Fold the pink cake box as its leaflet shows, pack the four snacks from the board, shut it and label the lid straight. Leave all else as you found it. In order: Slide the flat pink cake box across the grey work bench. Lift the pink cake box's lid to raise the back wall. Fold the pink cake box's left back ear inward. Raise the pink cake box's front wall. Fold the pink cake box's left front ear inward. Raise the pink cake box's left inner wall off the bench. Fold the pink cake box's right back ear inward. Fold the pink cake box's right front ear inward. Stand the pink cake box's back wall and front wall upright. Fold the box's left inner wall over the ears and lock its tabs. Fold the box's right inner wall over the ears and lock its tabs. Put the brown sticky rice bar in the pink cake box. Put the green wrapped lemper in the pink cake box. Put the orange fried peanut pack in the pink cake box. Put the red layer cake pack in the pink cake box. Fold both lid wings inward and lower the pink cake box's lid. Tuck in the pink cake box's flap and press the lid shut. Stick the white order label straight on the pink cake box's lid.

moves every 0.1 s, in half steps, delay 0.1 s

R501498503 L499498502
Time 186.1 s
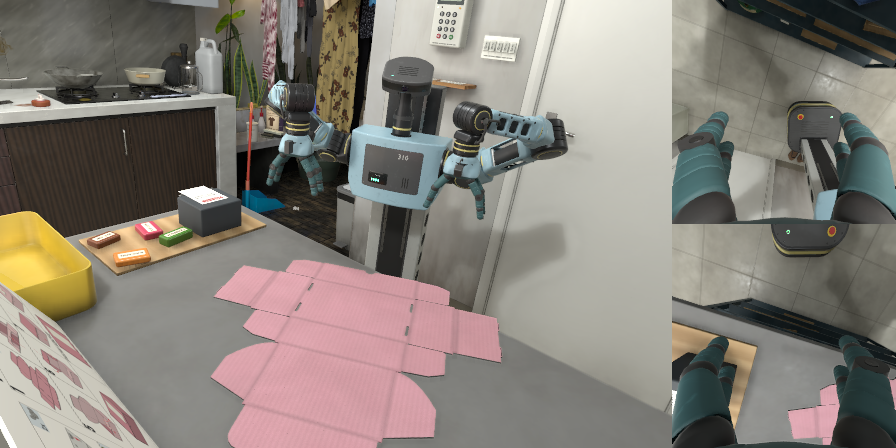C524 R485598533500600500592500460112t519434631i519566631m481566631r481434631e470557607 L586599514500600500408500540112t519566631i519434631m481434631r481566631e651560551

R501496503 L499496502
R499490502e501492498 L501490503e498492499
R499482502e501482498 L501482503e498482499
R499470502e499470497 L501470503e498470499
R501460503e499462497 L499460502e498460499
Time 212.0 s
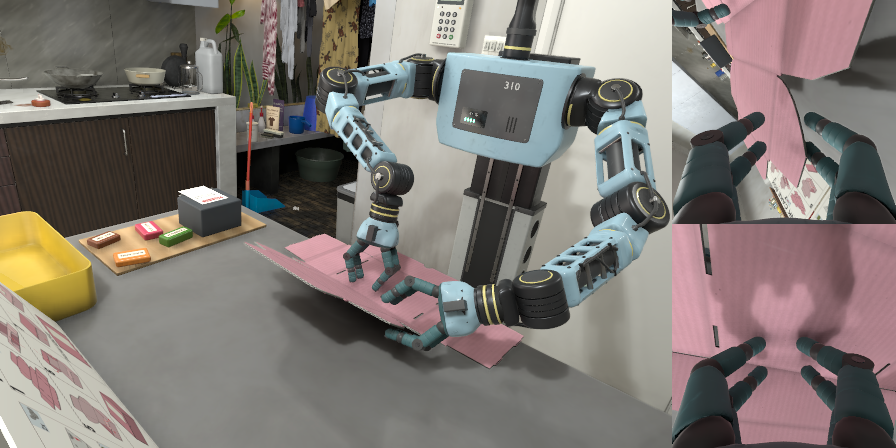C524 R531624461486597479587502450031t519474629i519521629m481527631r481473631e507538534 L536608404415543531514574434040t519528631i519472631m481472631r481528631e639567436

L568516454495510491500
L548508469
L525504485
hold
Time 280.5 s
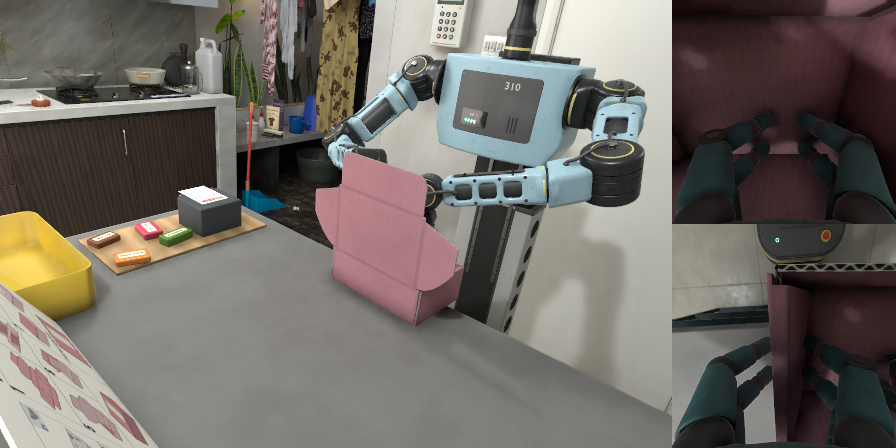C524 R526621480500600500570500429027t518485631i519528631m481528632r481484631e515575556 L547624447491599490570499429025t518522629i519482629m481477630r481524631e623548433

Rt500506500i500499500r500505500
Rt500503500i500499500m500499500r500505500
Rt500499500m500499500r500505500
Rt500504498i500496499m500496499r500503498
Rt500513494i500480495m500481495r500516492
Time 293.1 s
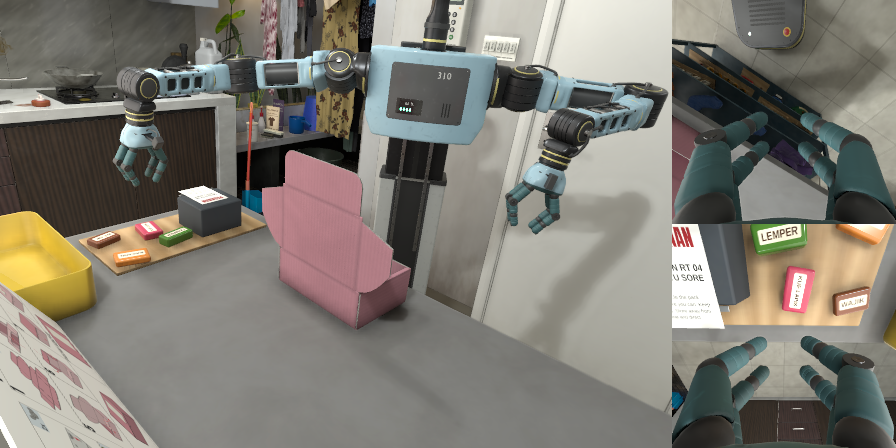C524 R392595513492599507436500423034t518475631i519525631m481526631r481475631e443538575 L617594486478597495596520482034t518525631i519475631m481475631r481524631e692531530

B495452562
B495459553
B496467543
B496475532
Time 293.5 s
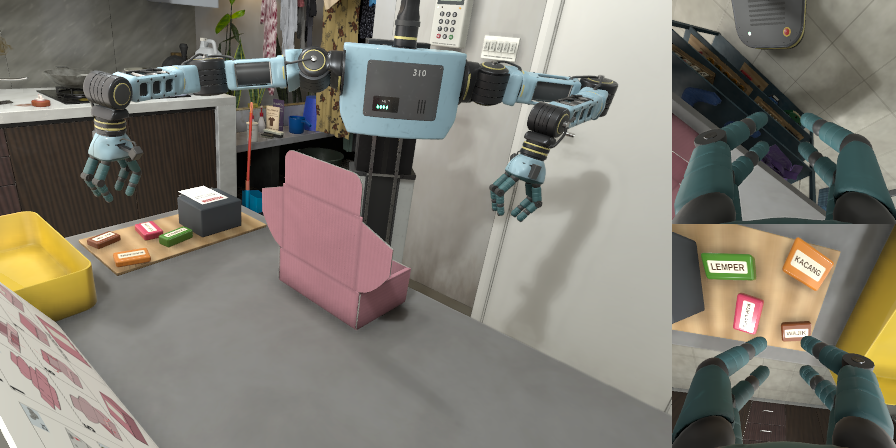C524 R387595488491599505450500413034t518475631i519525631m481526631r481475631e426538557 L614594500480598491598520499034t518525631i519475631m481475631r481524631e679531558

B498484521
B499493510
hold
hold
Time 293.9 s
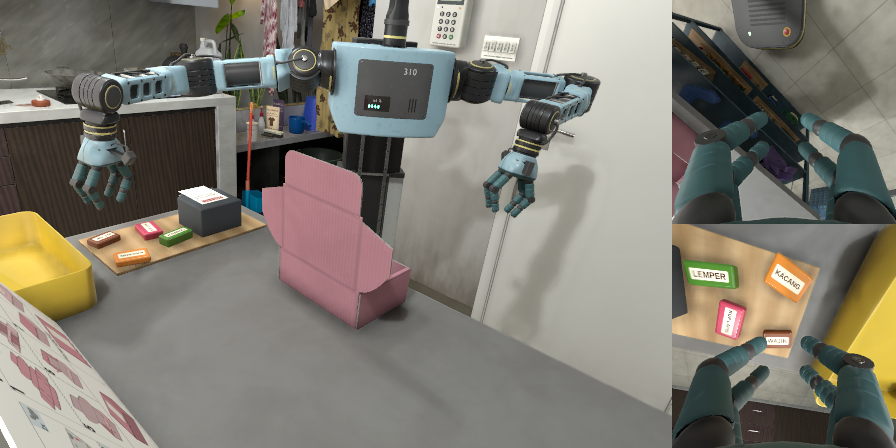C524 R387595480490599505455500411034t518475631i519525631m481526631r481475631e420538549 L613594505480598490598520505034t518525631i519475631m481475631r481524631e673531568

hold
hold
hold
hold
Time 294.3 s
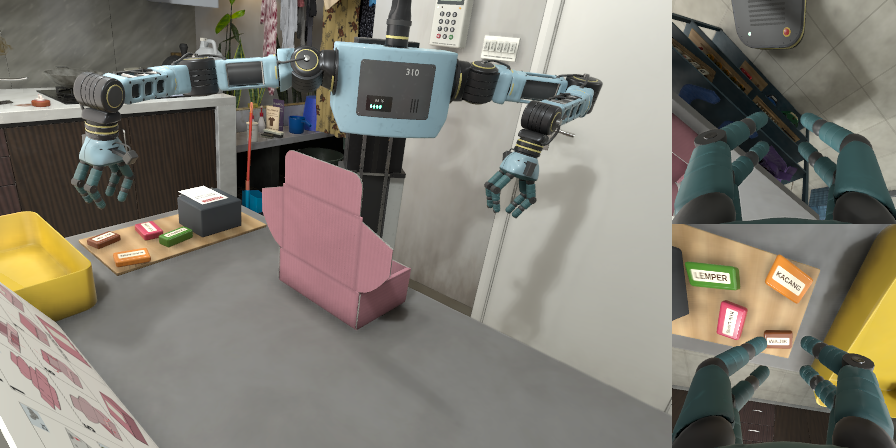C524 R387595480490599505455500411034t518475631i519525631m481526631r481475631e421538549 L613594505480598490598520504034t518525631i519475631m481475631r481524631e673531568

hold
hold
R493510519500502500500t500490500i500510500m500510500r500489500
R483522536500504500500t500479500i500521500m500521500r500478500
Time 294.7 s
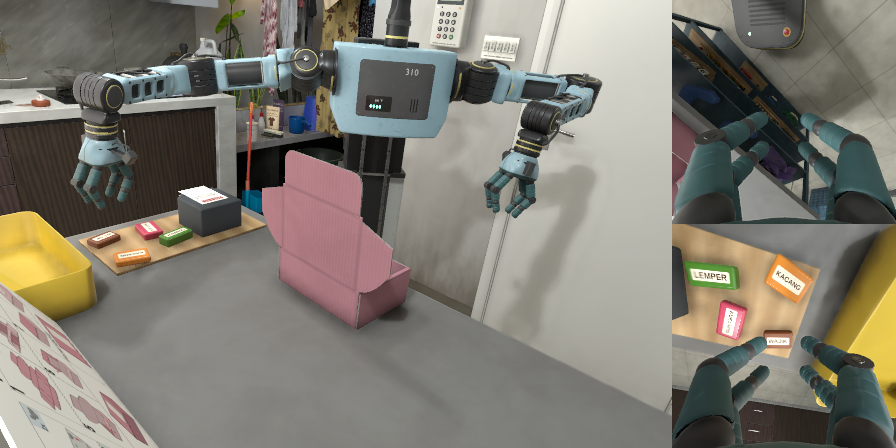C524 R387595480490599505455500411035t518475631i519525631m481526631r481475631e421538549 L613594505480598490598520504034t518525631i519475631m481475631r481524631e673531568

R475532548500506500500i500520500
R475530548500506500500
R484520534
R492508518
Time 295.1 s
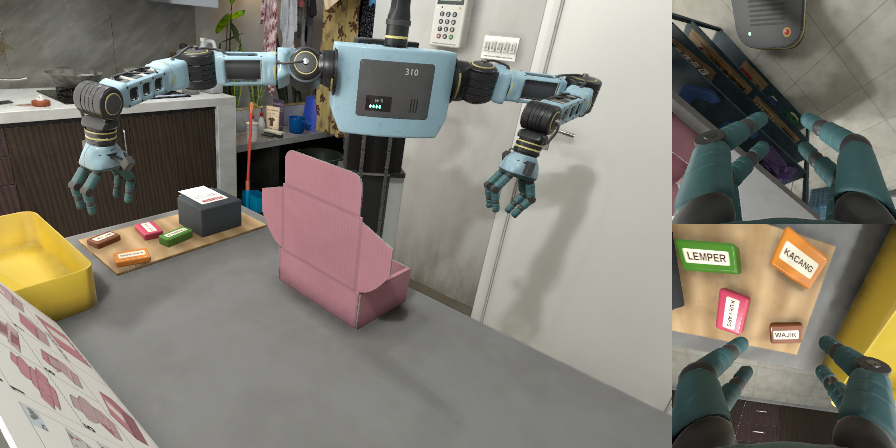C524 R383600488490599505452500412074t518455631i519545631m481545631r481455631e419533553 L613594505480598490598520504034t518525631i519475631m481475631r481524631e673531568

R498502508
hold
hold
R507506490i500499500m500499500r500502500
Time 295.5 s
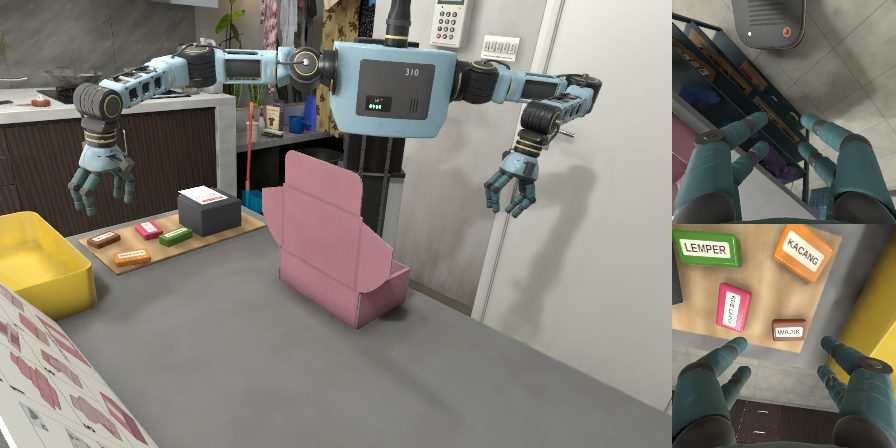C524 R382601489490599505452500412076t518454631i519546631m481546631r481454631e419532554 L613594505480598490598520504034t518525631i519475631m481475631r481524631e673531568

R510518478500498500500i500499500m500499500r500501500
R510542478i500499500m500500499r500501500
R506564487i500500499m500501500r500499500
R502582496i500501500m500501500
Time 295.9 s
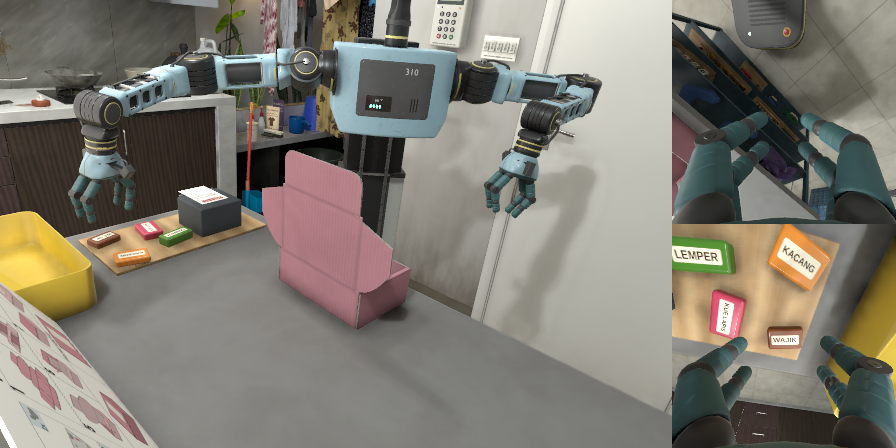C524 R383605486491599505452500412076t518454631i519546631m481546631r481455631e420536552 L613594505480598490598520504034t518525631i519475631m481475631r481524631e673531568

R501590503
R500576504
R501554503m500499500
R501528503i500499500
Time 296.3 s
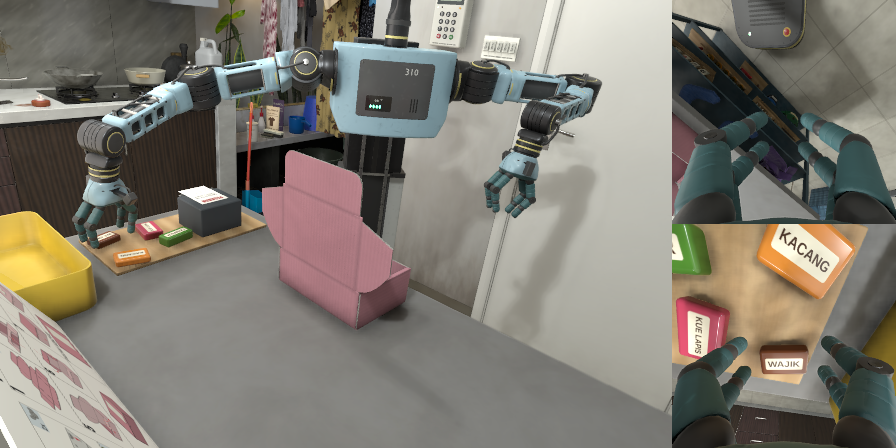C524 R383620486491599506452500412077t518454631i519547631m481547631r481454631e422544549 L613594505480598490598520504034t518525631i519475631m481475631r481524631e673531568

hold
hold
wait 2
Rt500511500i500488500m500488500r500512500
hold
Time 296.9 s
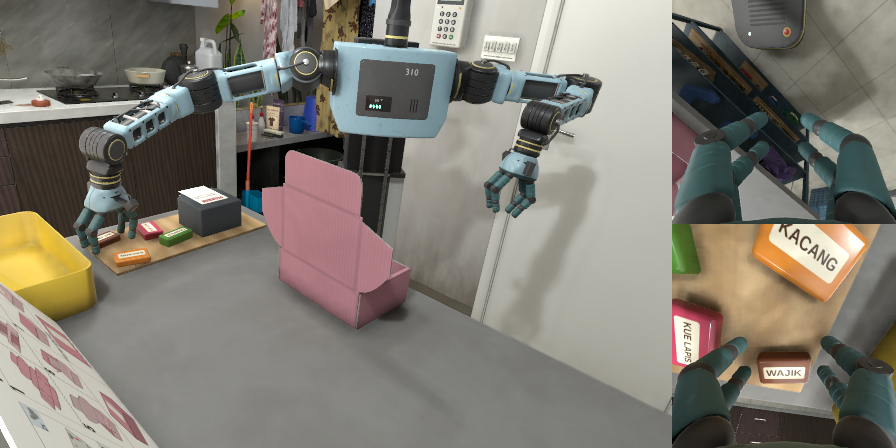C524 R383622486490599505452500412076t518454631i519546631m481546631r481454631e422546548 L613594505480598490598520504034t518525631i519475631m481475631r481524631e673531568

Rt500511500i500488500m500488500r500512500
Rt500502500i500497500m500497500r500503500
Rt500503499i500494499m500492499r500507499
Rt500505498i500490498m500487498r500513498
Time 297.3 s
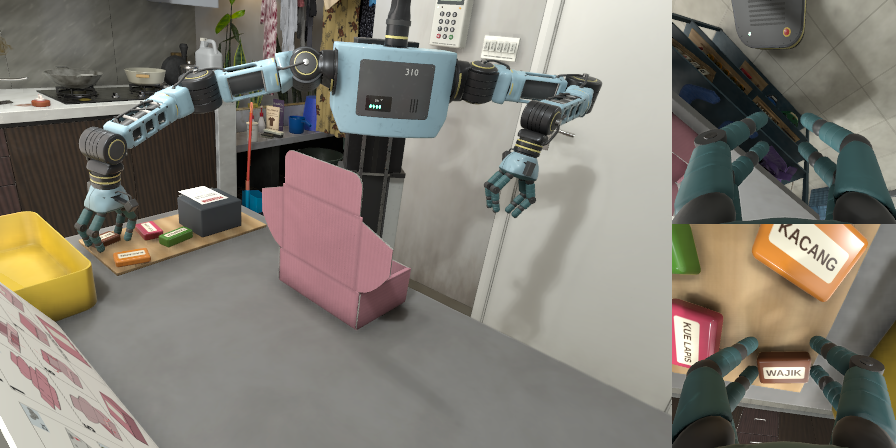C524 R383622486490599505452500412053t518466631i519534631m481537631r481463631e422546548 L613594505480598490598520504034t518525631i519475631m481475631r481524631e673531568

Rt500506499i500490498m500486498
Rr500513498
hold
hold
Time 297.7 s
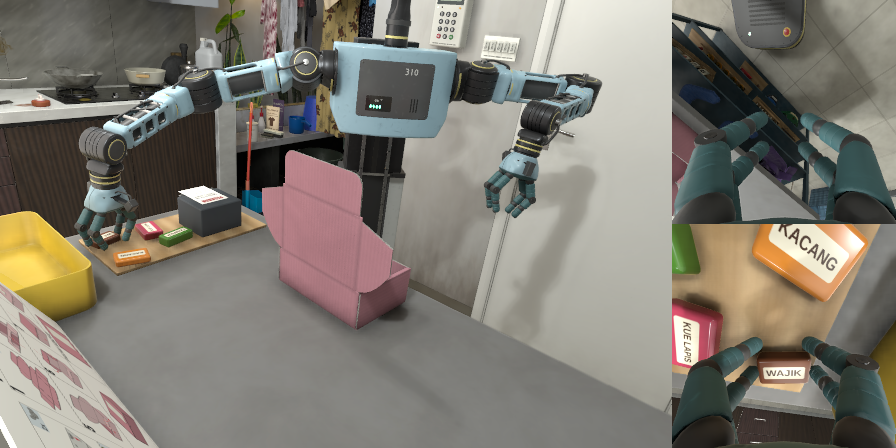C524 R383622486490599505452500412039t518471630i519525629m481536631r481463631e422546548 L613594505480598490598520504034t518525631i519475631m481475631r481524631e673531568

Rt500498501i500506502m500494500r500506500
Rm500493500r500507500
Rm500491500r500509500
Rm500490500r500510500
Rm500489499r500511499
